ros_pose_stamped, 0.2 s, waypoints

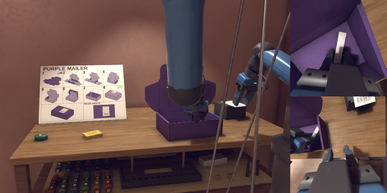R 399 -194 142, 40 5 -91, 2 -100 -5, 39. L 481 -40 21, 19 -16 -97, -64 -77 0, 36. Base. Camera -471 451 380, 94 -26 -21, -26 -96 0
right_pose: {position: {x: 0.3992, y: -0.1943, z: 0.1421}, orientation: {x: -0.978, y: -0.003, z: -0.206, w: 0.027}}
right_gripper: {position: 0.0393}
left_pose: {position: {x: 0.4813, y: -0.0396, z: 0.0206}, orientation: {x: 0.933, y: -0.337, z: 0.120, w: 0.043}}
left_gripper: {position: 0.0356}
base: {forward: 0.0000, left: 0.0000, turn_left: 0.000}

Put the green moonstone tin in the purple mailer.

right_pose: {position: {x: 0.3991, y: -0.1944, z: 0.1422}, orientation: {x: -0.978, y: -0.003, z: -0.206, w: 0.027}}
left_pose: {position: {x: 0.4818, y: -0.0398, z: 0.0509}, orientation: {x: 0.933, y: -0.337, z: 0.121, w: 0.043}}
